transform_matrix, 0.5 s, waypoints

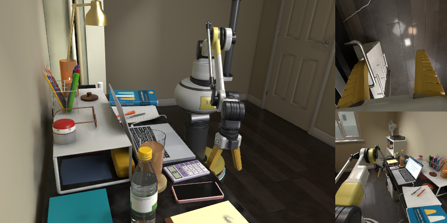R 720 -247 0, 0 -1 -100, 0 100 -1, 111. Camera 1458 -774 590, -87 33 -37, 33 94 5
matrix: -1.000 0.003 0.001 0.720 0.003 1.000 -0.008 -0.247 -0.001 -0.008 -1.000 0.000; gripper: 0.111

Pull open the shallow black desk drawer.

matrix: -1.000 0.001 0.000 0.721 0.001 1.000 0.000 -0.133 0.000 0.000 -1.000 0.001
